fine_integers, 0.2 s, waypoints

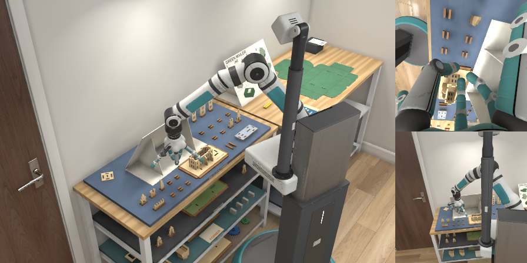R 347 468 156, 6 -7 -100, 91 -41 9, 21, tips 0 -18 147, 112 -36 130, 11 15 147, -11 15 147, -113 -37 129. Base. Camera -1073 1237 1461, 69 -43 -58, -54 -84 -1
34716,46757,15550,25678,16456,280,2052,0,-1806,14662,11151,-3648,13041,1084,1467,14680,-1068,1508,14662,-11299,-3690,12883,0,0,0

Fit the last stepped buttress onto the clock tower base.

34465,49187,15147,24315,18442,75,2078,0,-1802,14665,11261,-3692,12962,1084,1450,14681,-1084,1511,14660,-11335,-3681,12828,4,-3,0
